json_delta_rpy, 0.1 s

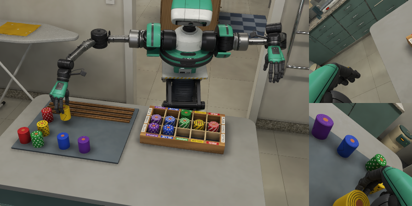R 491 -651 101, 0 0 -100, 97 -24 0, 46, tips 15 15 124, 23 76 125, 6 75 125, -9 40 61, -21 39 55. L 443 362 293, 0 0 -100, -100 0 0, 96, tips 15 12 123, 21 -106 124, 4 -106 125, -13 -107 122, -28 -104 102. Base. Camera 1873 -212 1057, -83 1 -55, 0 100 2

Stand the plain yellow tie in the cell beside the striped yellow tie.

{"right": {"position": {"x": -0.1, "y": 10.2, "z": 16.0}, "rotation": {"roll": 0.0, "pitch": 0.0, "yaw": 0.8}, "grip": 0.32, "ring": {"ring_x": 0.0, "ring_y": 0.0, "ring_z": -1.2}}}
